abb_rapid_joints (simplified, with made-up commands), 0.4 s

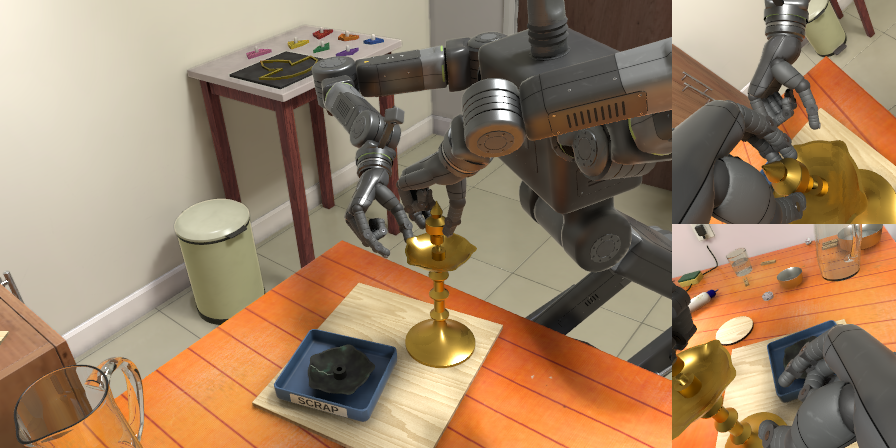R joints 95 21 -89 115 -129 38 -73, 399 172 169, -32 73 -60, 92 39 -2, 21, tips 15 22 124, 15 72 125, 6 44 74, -10 40 66, -22 39 60. L joints 16 131 1 124 -23 47 130, 358 255 247, -1 0 -100, -47 88 0, 27, tips 14 -26 124, 23 -68 125, 7 -68 125, -10 -43 56, -22 -42 51. Torso joints 185. Base. Camera 635 1002 758, -14 -83 -53, -97 23 -10
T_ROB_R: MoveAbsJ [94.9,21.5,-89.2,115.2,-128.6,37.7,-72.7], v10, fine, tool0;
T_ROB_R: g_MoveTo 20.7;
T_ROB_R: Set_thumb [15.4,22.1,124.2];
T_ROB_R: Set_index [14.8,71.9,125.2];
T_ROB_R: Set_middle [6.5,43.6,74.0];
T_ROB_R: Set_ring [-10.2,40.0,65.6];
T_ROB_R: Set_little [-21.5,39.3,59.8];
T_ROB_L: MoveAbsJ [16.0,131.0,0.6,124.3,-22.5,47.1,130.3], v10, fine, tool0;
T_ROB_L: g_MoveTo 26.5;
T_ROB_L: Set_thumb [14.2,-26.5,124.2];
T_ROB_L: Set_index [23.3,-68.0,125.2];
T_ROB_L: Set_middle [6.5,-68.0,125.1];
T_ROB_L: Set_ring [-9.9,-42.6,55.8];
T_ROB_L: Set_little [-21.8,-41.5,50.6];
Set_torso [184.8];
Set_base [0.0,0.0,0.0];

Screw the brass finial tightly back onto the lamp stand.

T_ROB_R: MoveAbsJ [79.9,17.7,-90.0,108.7,-139.0,26.2,-75.4], v200, fine, tool0;
T_ROB_R: g_MoveTo 20.6;
T_ROB_R: Set_thumb [15.5,22.0,124.2];
T_ROB_R: Set_index [14.7,71.8,125.2];
T_ROB_R: Set_middle [6.4,43.9,73.7];
T_ROB_R: Set_ring [-10.2,40.1,65.8];
T_ROB_R: Set_little [-21.2,39.2,58.9];
T_ROB_L: MoveAbsJ [15.7,130.8,0.7,124.6,-22.2,46.8,130.4], v10, fine, tool0;
T_ROB_L: g_MoveTo 11.7;
T_ROB_L: Set_thumb [15.6,-40.4,120.7];
T_ROB_L: Set_index [22.9,-60.3,123.3];
T_ROB_L: Set_middle [5.6,-62.8,123.0];
T_ROB_L: Set_ring [-10.2,-42.0,56.0];
T_ROB_L: Set_little [-21.1,-40.7,51.0];
Set_base [-0.1,0.0,0.0];
